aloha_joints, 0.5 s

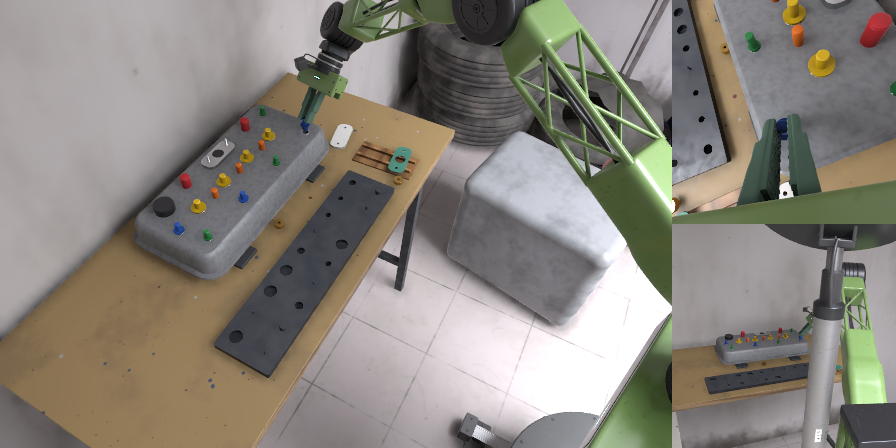R joints 8 58 68 42 71 -123, 1044 11 115, -5 64 -76, 100 8 0, 10. Torso joints 623. Camera 302 666 933, 44 -46 -77, -72 -70 0
[0.145, 1.008, 1.193, 0.733, 1.231, -2.148, 0.09, 0.623]

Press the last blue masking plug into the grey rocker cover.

[0.144, 1.009, 1.210, 0.742, 1.209, -2.171, 0.00, 0.623]
